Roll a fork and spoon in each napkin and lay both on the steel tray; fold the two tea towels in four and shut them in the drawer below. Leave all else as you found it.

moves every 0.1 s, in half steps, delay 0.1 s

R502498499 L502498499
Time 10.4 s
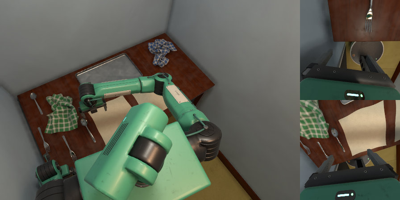C560 R441742365500600500591500541110e531695389 L405775286500600500592500540110e452744208

E490499
E465497
E432494
E402492
E385490
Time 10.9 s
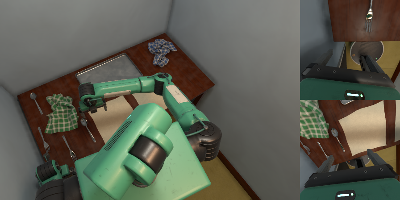C560 R441742365500600500591500541110e531695389 L405775286500600500592500540110e452744208

E387491
E409492
E443495
hold
hold
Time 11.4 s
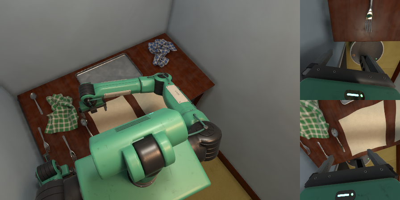C560 R441742365500600500591500541110e531695389 L405775286500600500592500540110e452744208

hold
hold
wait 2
B501499500
B504494503
B510484509
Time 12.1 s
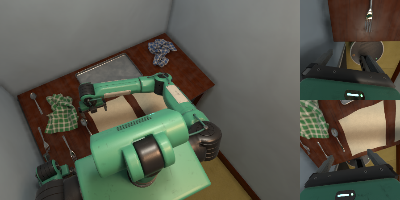C560 R441742365500600500591500541110e531695389 L405775286500600500592500540110e452744208

B518472515
B525461520
B530454523
B534449526
B536447528
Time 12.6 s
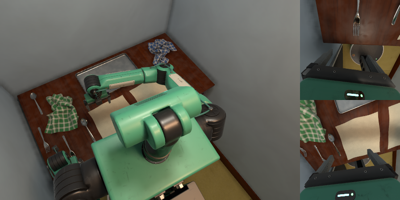C560 R446742379500600500589500547110e534695405 L415775297500600500589500546110e465744221

B536446528
B535447527
B531453525
B527459522
B521468517
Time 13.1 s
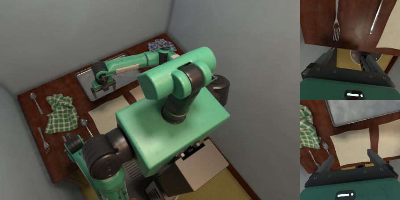C560 R452742402500600500583500556110e536695439 L430775317500600499583500555110e489744248

B514478511
B506490505
hold
hold
hold
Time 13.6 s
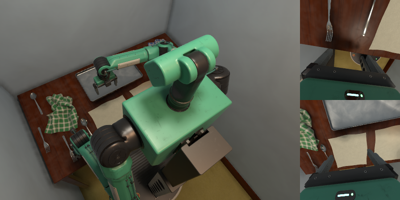C560 R453742405500600500582500557110e536695445 L432775320500600500582500557110e493744253

hold
hold
hold
hold
hold
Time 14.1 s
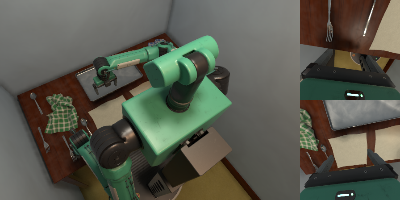C560 R452742406500600500582500557110e536695445 L432775321500600500582500557110e493744253

hold
R502500497497500501500
R501502488492502502500
R501504477485502504500e507508500
R501504464478504507500e512510501
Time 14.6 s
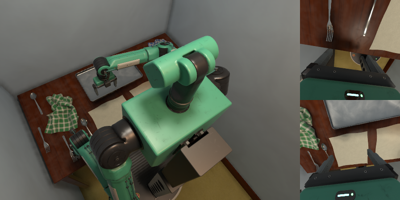C560 R452743404499600496582503557110e537696445 L432775320500600500582500557110e493744253

R501502457473506508500e514514500
R498500447466508511500e520522499
R496494439459510510500e524526497
R494488431452512513500e527528497
R493478429447516514500e532532496
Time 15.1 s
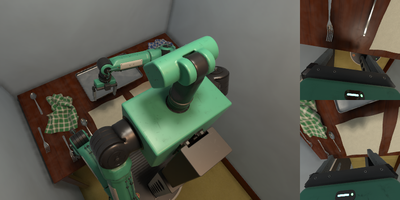C560 R451743391491594467585525547110e541700445 L432775320500600500582500557110e493744253

R490466427439520514500e538536494
R486450432435526513500e541536494
R484438443433530512500e545538492
R479426456427536510500e548540490
R475416476423540510500e552542488
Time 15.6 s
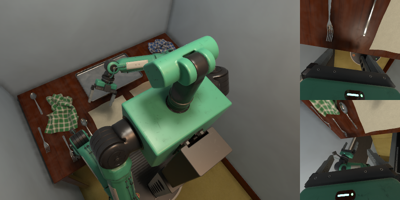C560 R447731374469561427586550505110e551709444 L432775320500600500582500557110e493744253

R473410501419546508500e556542485
R471410528417552504500e560542483
R472416558416556498500e564542478
R476428588414560494500e566542475
R481446616413564489500e569540474
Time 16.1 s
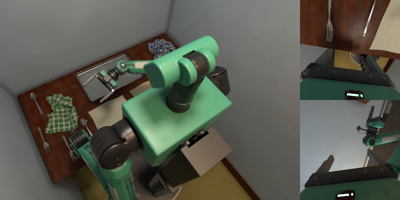C560 R438707383428498431567523429110e569721439 L432775321500600500582500557110e493744253

R491476640412566483500e571538471
R504508653413566479500e570534468
R520542662413566471500
R538576660415566465500
R559608650416566459500e573524465
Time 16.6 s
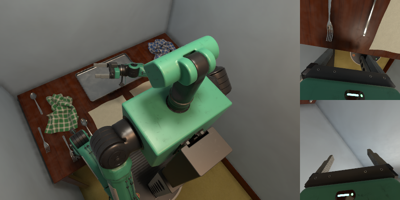C560 R439710419402485486519455413110e584727434 L432775321500600500582500557110e493744253

R580634628417562455500e574520463
R600656601418558450500e573516465
R591642562432550451500e547518464
R560612522451540452500e506528463
R533582491464528453500e475534463
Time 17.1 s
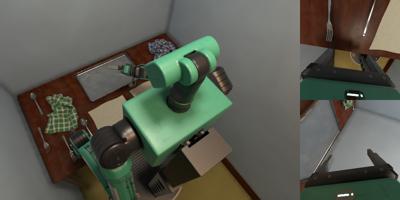C560 R461747445414538532452417470110e601733423 L433775321500600500582500557110e493744253

R526572469469518454500e466534462
R532568457469510454500e467530463
R539562444469506454500e468528461
R544554436469500457500e470526462
R553544459465510459500e474520470
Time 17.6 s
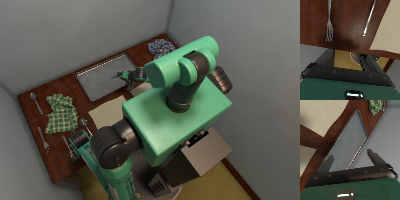C560 R468763435437574525423437495110e595740415 L432775321500600500582500557110e493744253

R570536507463534462500e484512484
R580524546465554466500
R586518555468562468500
R581512544473558472500
R578508535477554474500
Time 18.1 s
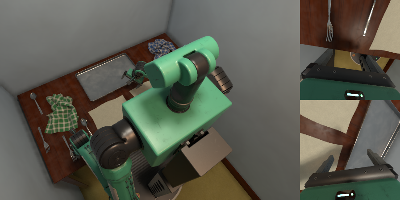C560 R487771439470594514415467541110e591743411 L432775321500600500582500557110e493744253

R569504526480550476500
R561500520481544478500
R553498515485536480500
R546496510489530485500
R537496506491524489500
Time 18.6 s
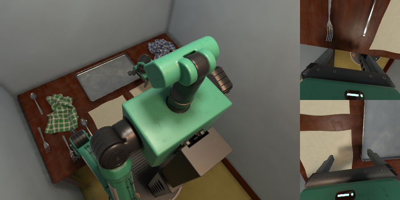C560 R504772445495600503436494576110e591743411 L432775321500600500582500557110e493744253

R528496502492518490500
R517498500496510492500
R509498501
R504498501500502500500
hold
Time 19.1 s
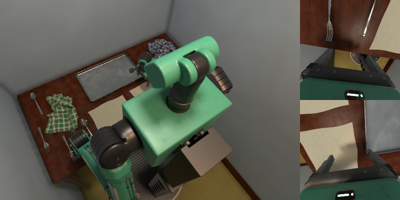C560 R509771446500600500443500582110e591743411 L432775321500600500582500557110e493744253

hold
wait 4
R502498497
hold
R501498498
hold
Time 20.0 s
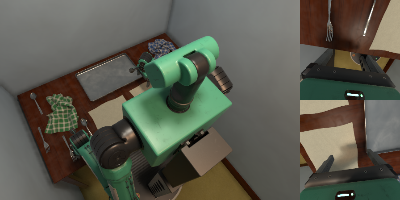C560 R509771446500600500443500582110e591743411 L432775321500600500582500557110e493744253

L498500506500500500493
L495504521
L490510542500500500479
L485516560
L483516574500500500486
R501498498 L482518580
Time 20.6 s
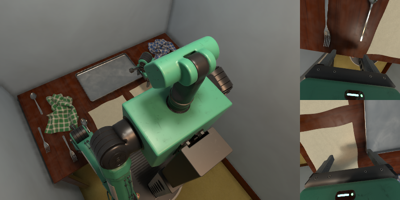C560 R509771446500600500443500582110e591743411 L430777329500600499582500557089e488748260

L482518580502500501486
L480518578
L481518577502500501485
L480518578
L484516569501500498494
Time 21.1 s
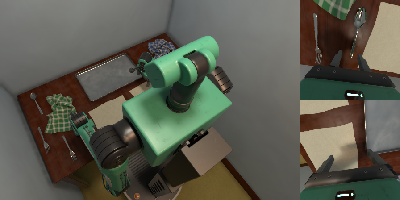C560 R509771446500600500443500582110e591743411 L425782349500600499582500557046e479753278

L488512553
L493506532
L498500513502500501500
hold
hold
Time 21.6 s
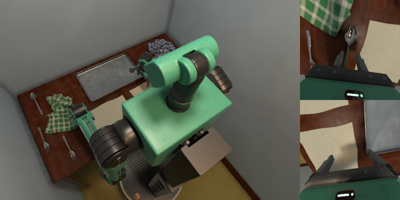C560 R509771446500600500443500582110e591743411 L422785362500600500582500557040e475754288

hold
hold
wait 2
L502498497
hold
hold
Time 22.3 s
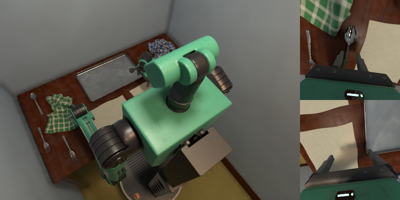C560 R509771446500600500443500582110e591743411 L422785361500600500582500557040e475754288

hold
L497512498500500500497
L495524497500500500496
L493532495500498500500
L493530495
L493530495
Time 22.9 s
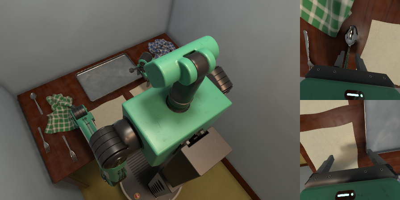C560 R509771446500600500443500582110e591743411 L421789361500600500582500557036e475754287

L493528495
L495518497
L498506499499498502497
hold
L503498499500500500500
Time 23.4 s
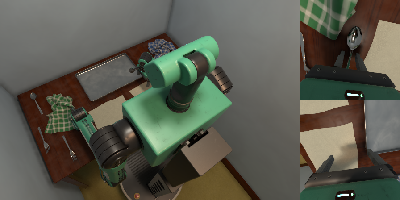C560 R509771446500600500443500582110e591743411 L420795361500600500581500558033e475754286

L501498498
hold
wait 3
L501502498
L501506498
L501506498
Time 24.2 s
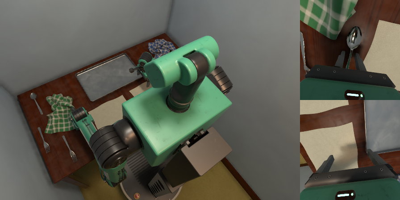C560 R509771446500600500443500582110e591743411 L420795361500600500581500558033e475754286

L501506498
L500506500
L500506500
L501498498
hold
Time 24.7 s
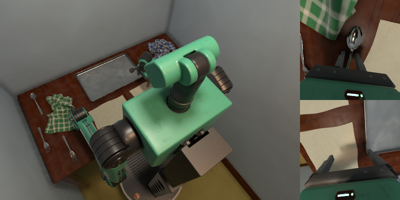C560 R509771446499600500443500582110e591743411 L420796361500600500581500558033e475754286

hold
hold
hold
hold
L500498500500500500490
hold
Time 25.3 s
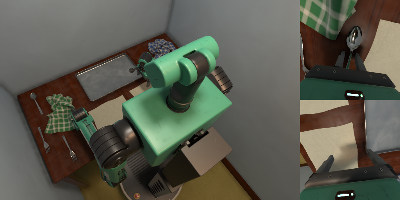C560 R509771446500600500443500582110e591743411 L420796361500600500581500558033e475754286

hold
hold
L501500498502500501489
hold
hold
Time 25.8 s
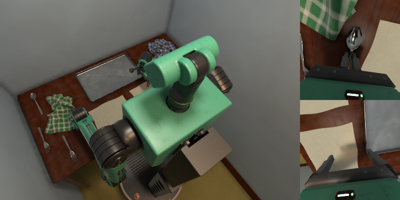C560 R509771446500600500443500582110e591743411 L420796361500600500581500558012e476754286

hold
L501498498500500500488
hold
hold
hold
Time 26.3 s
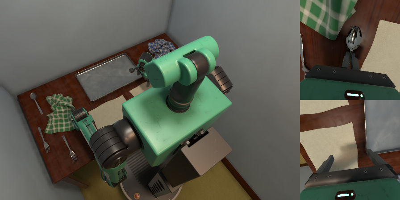C560 R509771446500600500443500582110e591743411 L420796361500600500581500558006e476754286

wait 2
Le480498491
Le447494468
Le418488453
L501500498e409482452
Le409476456
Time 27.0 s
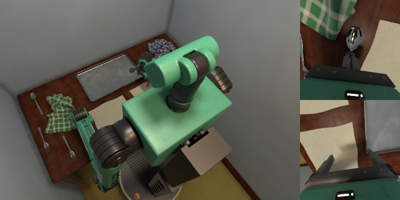C560 R509771446500600500443500582110e591743411 L420796361499600500581501558006e466753280

Le407470462
Le406466467
L501500498501502498500e407462472
Le407458480
L504500498e410454486
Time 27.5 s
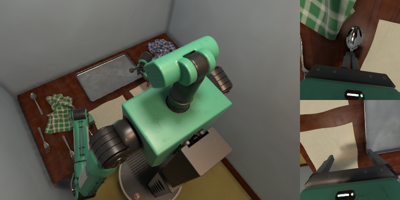C560 R509771446500600500443500582110e591743411 L420796361500600500581500558006e443745270

Le411450492
Le416448498
Le420446503
L503502499e426446509
Le429446514
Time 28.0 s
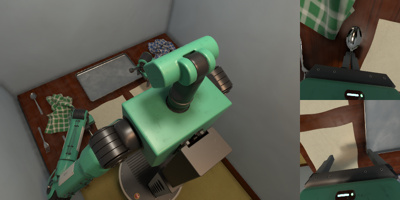C560 R508771446500600500443500582110e591743411 L420796361499600500581500558006e417729269

L504502498e434448518
Le439448521
Le444448525
L506496499499498497500e457456524
L500500500500500500500
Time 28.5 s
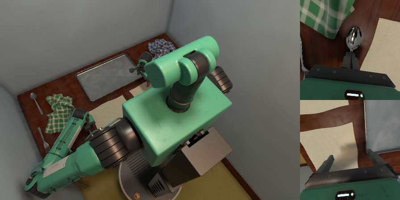C560 R509771446500600500443500582110e591743411 L420796361499600500581501558006e404719272

hold
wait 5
L500502500
L500504500
L501498498
hold
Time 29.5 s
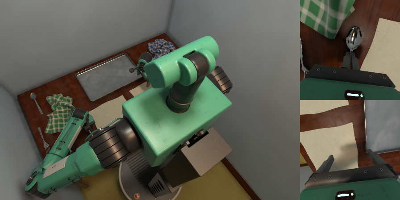C560 R509771446500600500443500582110e591743411 L420796361499600500581501558006e404719272

hold
hold
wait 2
L502498501
Le523522494
Le546544486
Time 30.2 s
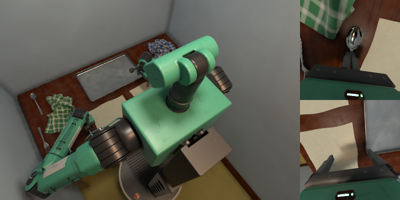C560 R508771446500600500443500582110e591743411 L420796361499600500581501558006e404719272

L501498498e561554482
Le568556486
Le572556491
Le576556496
L502498501501498503500e579554501
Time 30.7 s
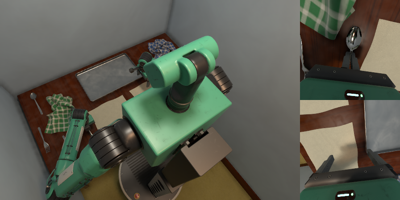C560 R509771446500600500443500582110e591743411 L420796361500600500581500558006e424734268

L500498500e583552506
L500498500e586548513
Le585544517
L501498498e556528514
Le522510508
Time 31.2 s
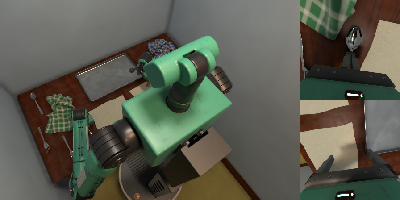C560 R509771446500600500443500582110e591743411 L420796361499600500581501559006e444745270

hold
hold
hold
L513466509501508498500
L524440521501516498500
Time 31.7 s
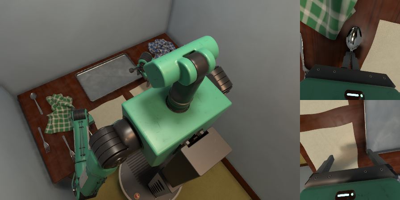C560 R508771446500600500443500582110e591743411 L420795361499600500581501558006e444745270

L534446531501524498500
L543472537500528500500
L554486545500530500500
L561490552500530500500
L568494559500532500500
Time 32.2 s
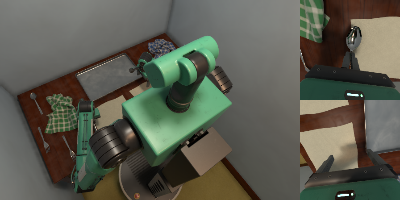C560 R508771446500600500443500582110e591743411 L430786371500600500593500538006e441746278

L568496559500530500500
L548496540501518498500
hold
hold
hold
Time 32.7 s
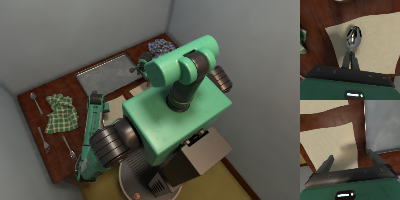C560 R509771446500600500443500582110e591743411 L442786381500600500598500522006e442748289

hold
L503498502500508500500
L507500505501516503500
L510500507501526503500
L513500509500532500500
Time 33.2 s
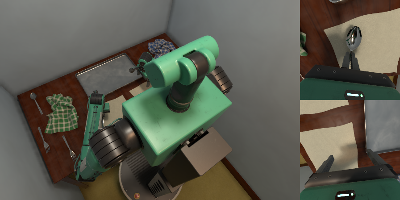C560 R509771446500600500443500582110e591743411 L443786382499600500599501512006e441747290

L514498512500536500500
L515498513500536500500
L515500513500536500500
L515500513500536500500
L515500513500536500500
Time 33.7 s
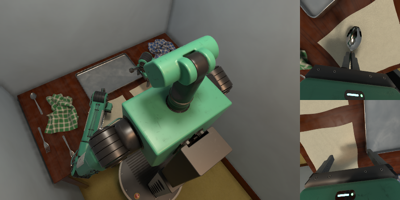C560 R509771446500600500443500582110e591743411 L446786385500600500598500482006e436745293

L515500513501536498500
L516502511503536499500
L518502512502536501500
L518502512500534500500
L517502514500534500500
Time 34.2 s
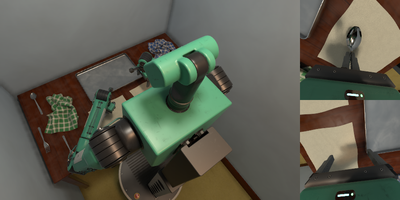C560 R509771446500600500443500582110e591743411 L450787389500600500588501452006e432743297

L517504514500536500500
L518508512500536500500
L518516512500536500500
L516524511502534501500
L515522510502528501500
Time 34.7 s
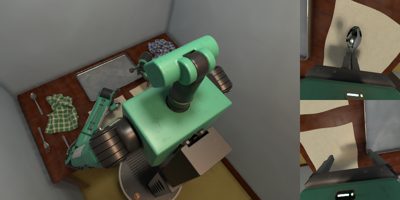C560 R509771446500600500443500582110e591743410 L454790393500600500568500426006e430741303

L510516507500520500500
L505506503501510498500
L503500499
L501498498500500500500
hold
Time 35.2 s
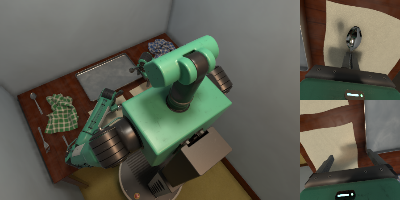C560 R509771446500600500443500582110e591743410 L456793394500600500558500419006e429741305

hold
L501500498
L501502498
L501504498
L501504498
L501504498
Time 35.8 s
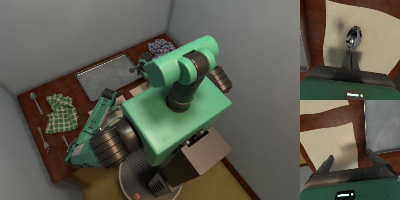C560 R509771446500600500443500582110e591743410 L456794394500600500558500419006e429741305

L501502498
L501502498
L501502498
L501504498
hold
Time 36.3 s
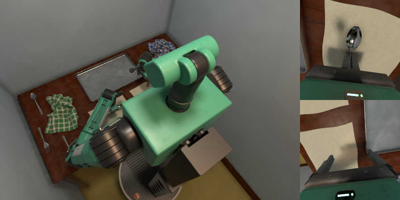C560 R509771446500600500443500582110e591743410 L456795394500600500558500419006e429741305

L501502498
L501502498
L499504497
L499504497
L501498498
